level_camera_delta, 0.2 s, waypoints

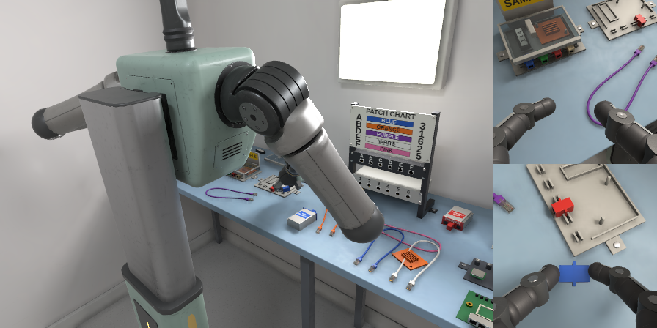R 98 591 1098, -13 76 63, 93 -13 35, 25, tips 0 -23 145, 23 90 138, 0 20 146, -23 90 138. L -257 495 1275, 69 70 19, 27 0 -96, 34, tips 0 27 145, 23 -100 131, 0 -25 147, -23 -100 131. Base. Camera 660, -4 40 91, 100 9 0

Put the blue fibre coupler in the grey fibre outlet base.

R469504548500480501486t500503500i500498502m500495499r500498502 L500500500500500500499t500500500i500497497m500500500r500497497 B500499500
